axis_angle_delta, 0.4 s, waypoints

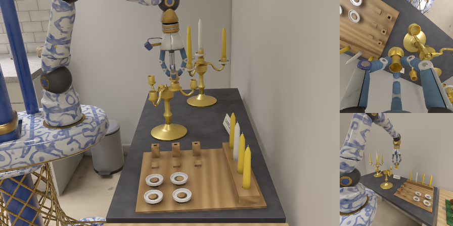R 463 -169 300, 2 -1 -100, 38 93 0, 22, tips 0 -20 146, 16 9 145, -16 10 145. Base. Camera 74 -1270 653, 29 87 -40, 94 -34 -6

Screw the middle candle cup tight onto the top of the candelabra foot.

position: 0.2 8.0 3.3; rotation: -0.01 0.01 1.00 25.6; gripper: 0.7; thumb: 0.0 1.8 -0.9; index: -2.2 -1.2 -1.3; middle: 2.2 -1.4 -1.4
base: 0.0 0.0 0.0
